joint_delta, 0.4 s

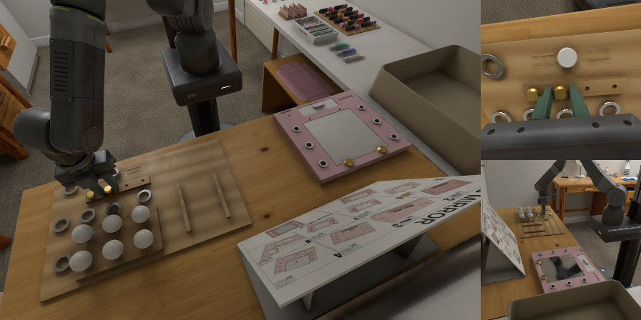R joints 37 55 82 -1 43 -35, 451 -373 31, 0 0 -100, 2 100 0, 28. Torso joints 464. Base. Camera 858 -136 553, -56 19 -81, 36 93 -3

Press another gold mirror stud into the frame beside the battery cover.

R500491501500508500472 B500500500
